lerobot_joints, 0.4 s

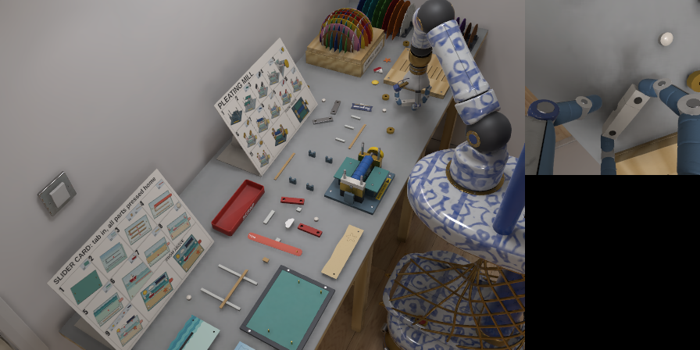R joints 29 46 -26 103 31 38 -16, 367 -350 40, 0 0 -100, 54 -84 0, 61, tips 0 -23 143, 43 17 146, -43 16 146. Torso joints 579. Base. Camera -43 1120 1290, 42 -54 -73, -84 -53 -9
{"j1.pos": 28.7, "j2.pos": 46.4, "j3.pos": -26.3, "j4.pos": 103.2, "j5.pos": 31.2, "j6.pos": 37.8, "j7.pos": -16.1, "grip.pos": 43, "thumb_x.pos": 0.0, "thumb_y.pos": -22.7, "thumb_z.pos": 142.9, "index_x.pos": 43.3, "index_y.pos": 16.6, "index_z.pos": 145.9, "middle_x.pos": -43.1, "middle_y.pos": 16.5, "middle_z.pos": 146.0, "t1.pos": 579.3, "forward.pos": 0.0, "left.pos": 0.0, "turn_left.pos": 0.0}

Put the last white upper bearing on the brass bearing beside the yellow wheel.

{"j1.pos": 24.7, "j2.pos": 34.3, "j3.pos": -20.9, "j4.pos": 115.6, "j5.pos": 22.1, "j6.pos": 33.3, "j7.pos": -33.5, "grip.pos": 32, "thumb_x.pos": 0.0, "thumb_y.pos": -22.7, "thumb_z.pos": 143.0, "index_x.pos": 23.0, "index_y.pos": 12.6, "index_z.pos": 142.6, "middle_x.pos": -22.8, "middle_y.pos": 12.5, "middle_z.pos": 142.6, "t1.pos": 579.3, "forward.pos": 0.1, "left.pos": -0.1, "turn_left.pos": 0.0}
